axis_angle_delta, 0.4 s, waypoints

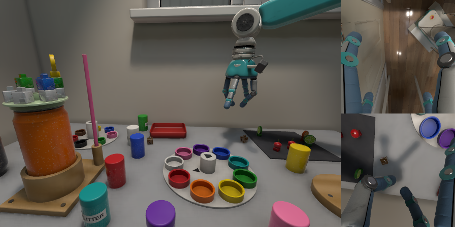R 357 -527 134, 0 0 -100, 99 15 0, 14, tips 0 -14 123, 90 0 114, 0 14 123, -96 0 108. L 388 266 340, 0 0 -100, 0 -100 0, 126, tips 0 73 123, 73 0 123, 0 -73 123, -73 0 123. Base. Head -42 16. Camera 146 -63 234, 71 -64 -28, -67 -74 0

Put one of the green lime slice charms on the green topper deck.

right position: -3.8 -10.6 -6.5; rotation: -0.01 -0.02 1.00 8.1; gripper: 1.4; thumb: 0.0 0.0 0.0; index: 0.4 0.0 -0.3; middle: 0.0 0.0 0.0; ring: 0.0 0.0 0.0
left position: 0.0 0.0 0.0
base: 0.0 0.0 0.0
